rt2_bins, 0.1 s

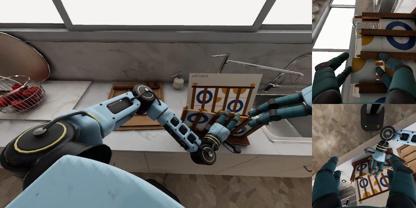R 380 -160 1306, 0 0 -100, 0 100 0, 112, tips 19 -66 131, 19 66 131, -19 66 131, -19 -66 131. L 519 -102 1122, 96 -26 0, 0 -1 -100, 67, tips 18 42 131, 19 -41 131, -19 -36 131, -19 35 131. Base. Head 32 49. Camera 121 40 1532, 56 35 -75, 52 -85 0

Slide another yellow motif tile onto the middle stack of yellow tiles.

0 128 128 128 128 128 128 0 128 128 128 128 128 128 128 128 128 128 128 128 125 127 127 128 128 128 102 128 128 128 128 128 128 128 127 128 128 129 128 128 128 128 128 128
